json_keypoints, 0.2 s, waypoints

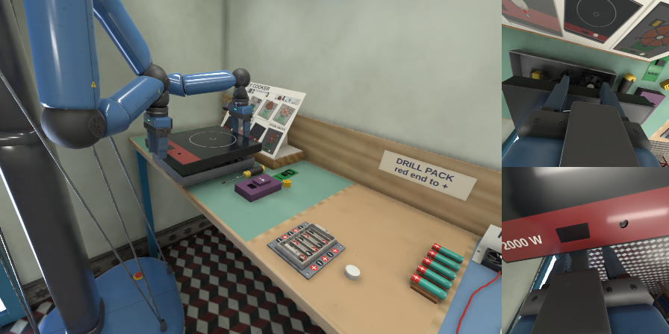R 211 -19 974, -7 -2 -100, 27 -96 0, 60. L 563 79 980, 7 2 -100, 27 -96 0, 60. Base. Camera 123 -818 1295, 44 79 -43, 89 -46 7
{"right": {"points": [219.4, -16.3, 1093.8, 199.9, 19.5, 974.0, 221.5, -57.8, 974.2]}, "left": {"points": [554.5, 76.2, 1099.5, 573.4, 40.1, 979.7, 551.8, 117.3, 979.9]}, "base": [0.0, 0.0, 0.000]}

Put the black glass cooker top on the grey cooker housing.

{"right": {"points": [224.3, -13.7, 1098.2, 208.8, 23.9, 978.4, 229.8, -53.4, 978.2]}, "left": {"points": [547.3, 74.8, 1097.5, 562.2, 38.2, 977.4, 541.1, 115.4, 977.9]}, "base": [-2.1, 6.4, -0.003]}
